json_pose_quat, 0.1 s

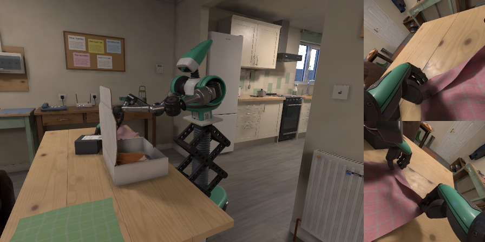R 567 -196 857, 1 5 -100, 100 -5 1, 0, tips 15 47 123, 22 52 126, 2 48 125, -13 47 122, -28 49 109. L 686 -48 817, 0 -4 -100, -87 50 -2, 24, tips 15 -28 124, 21 -66 126, 4 -66 125, -13 -67 122, -28 -69 109. Base. Camera 841 1266 1205, -47 -86 -21, -88 47 3
{"right": {"position": [0.567, -0.196, 0.857], "rotation": [0.015, -0.725, -0.688, -0.021], "gripper": 0.000, "thumb": [0.015, 0.047, 0.123], "index": [0.022, 0.052, 0.126], "middle": [0.002, 0.048, 0.125], "ring": [-0.013, 0.047, 0.122], "little": [-0.028, 0.049, 0.109]}, "left": {"position": [0.686, -0.048, 0.817], "rotation": [0.010, 0.500, -0.866, 0.015], "gripper": 0.024, "thumb": [0.015, -0.028, 0.124], "index": [0.021, -0.066, 0.126], "middle": [0.004, -0.066, 0.125], "ring": [-0.013, -0.067, 0.122], "little": [-0.028, -0.069, 0.109]}, "base": [0.000, 0.000, 0.000]}

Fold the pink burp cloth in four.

{"right": {"thumb": [0.020, 0.078, 0.104], "index": [0.018, 0.028, 0.114], "middle": [0.005, 0.038, 0.119], "little": [-0.027, 0.049, 0.109]}, "left": {"position": [0.686, -0.048, 0.814], "gripper": 0.023, "thumb": [0.015, -0.027, 0.124], "index": [0.021, -0.066, 0.125]}}
